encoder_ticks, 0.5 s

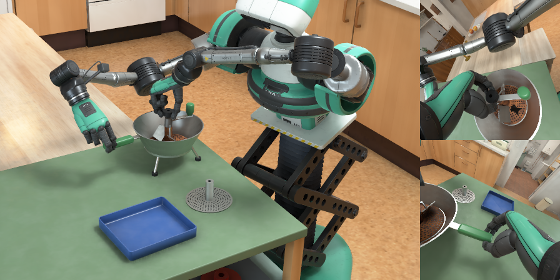R joints 81 27 -30 58 84 -105 -47, 611 -193 117, -26 8 -96, 25 97 1, 18, tips 16 29 124, 24 62 125, 6 63 125, -10 43 56, -22 42 51. L joints 138 12 -108 103 115 -38 9, 417 -161 160, -1 1 -100, -24 97 1, 23, tips 14 -27 124, 24 -67 125, 6 -63 125, -9 -40 59, -21 -40 53. Torso joints 138. Base. Camera 1641 1143 1034, -65 -60 -47, -69 72 3
2967,2355,1706,2711,3005,852,1511,18,16,29,124,24,62,125,6,63,125,-10,43,56,-22,42,51,3615,2188,822,3224,3352,1613,2146,23,14,-27,124,24,-67,125,6,-63,125,-9,-40,59,-21,-40,53,138,0,0,2048

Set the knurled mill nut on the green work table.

2965,2353,1705,2707,3003,855,1510,4,20,55,115,22,50,121,5,50,120,-10,43,56,-21,41,52,3883,1996,721,3274,3195,1526,3052,8,17,-44,119,22,-56,122,6,-55,122,-10,-41,57,-21,-41,52,139,0,0,2048
